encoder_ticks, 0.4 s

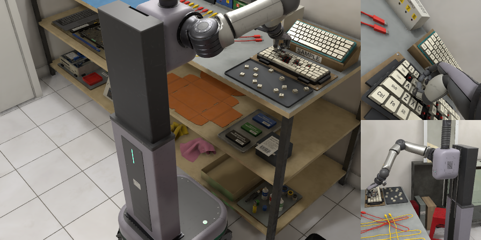R joints 111 24 40 95 -121 -41 96, 576 -81 35, 0 0 -100, 100 -6 0, 0, tips 14 31 90, 16 46 91, 5 36 60, -9 34 53. Torso joints 800. Base. Camera -784 -1043 976, 50 60 -62, 75 -66 -4
3307,2320,2500,3127,667,1587,3143,0,14,31,90,16,46,91,5,36,60,-9,34,53,800,0,0,2048

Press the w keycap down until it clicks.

3296,2317,2499,3120,658,1589,3151,0,14,31,90,16,47,91,5,37,62,-8,34,55,800,0,0,2048
